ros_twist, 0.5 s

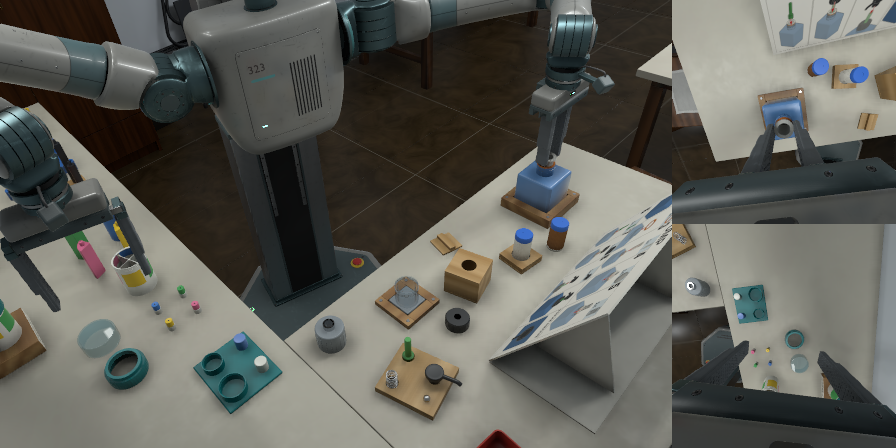R 438 -453 259, 0 0 -100, 0 -100 0, 128. L 448 443 139, 0 0 -100, 24 -97 0, 34. Base. Camera 1116 -310 833, -70 26 -67, 44 89 -11

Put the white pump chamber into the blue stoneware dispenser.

right_twist: {linear: {x: 0.000, y: 0.000, z: 0.000}, angular: {x: 0.00, y: 0.00, z: 0.00}}
right_gripper: {position: 0.128}
left_twist: {linear: {x: 0.000, y: 0.000, z: -0.006}, angular: {x: 0.00, y: 0.00, z: 0.00}}
left_gripper: {position: 0.032}
cmd_vel: {linear: {x: 0.000, y: 0.000}, angular: {z: 0.000}}
